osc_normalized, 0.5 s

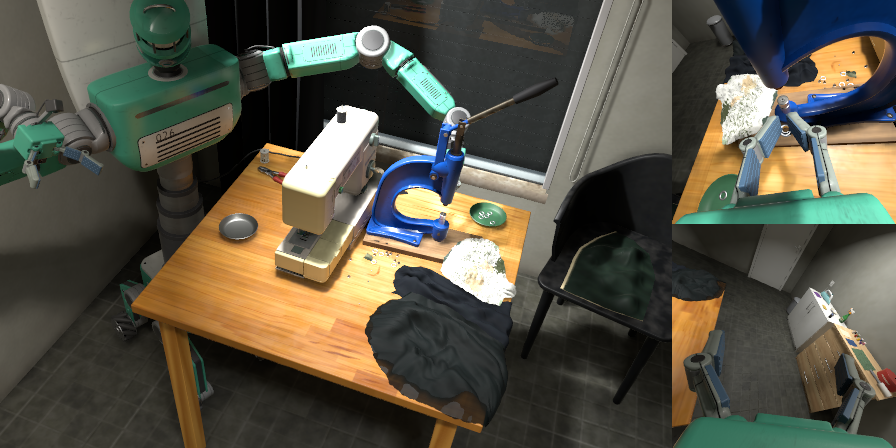R 390 -424 474, 95 6 -32, 17 -94 31, 116. L 654 475 136, 48 -66 -57, -81 -59 0, 9. Base. Camera 1421 -746 1232, -53 54 -66, 69 73 5

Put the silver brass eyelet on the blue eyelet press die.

[0.000, 0.000, 0.000, 0.000, 0.000, 0.000, -1.00, 0.053, -0.064, -0.002, 0.000, 0.000, 0.000, 0.88, 0.000, 0.000, 0.000]
